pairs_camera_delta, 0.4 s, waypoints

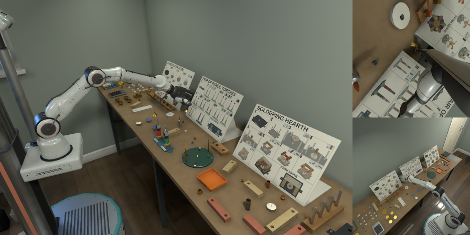R 122 -76 1678, 86 49 -13, 15 -1 99, 136, tips 21 -53 149, 37 204 139, 6 213 149, -24 190 149, -54 175 121. Base. Camera 827, -7 -88 -48

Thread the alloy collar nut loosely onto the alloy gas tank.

position x=+3 y=+4 z=-8 rotation rx=-0.6 ry=+0.2 rz=-0.3 thumb thumb_x=-1 thumb_y=+0 thumb_z=+0 index index_x=+2 index_y=+1 index_z=-1 middle middle_x=+0 middle_y=-1 middle_z=+1 ring ring_x=+0 ring_y=+0 ring_z=+0 little little_x=+0 little_y=+0 little_z=+0 | base forward=+0 left=+0 turn_left=+0.0
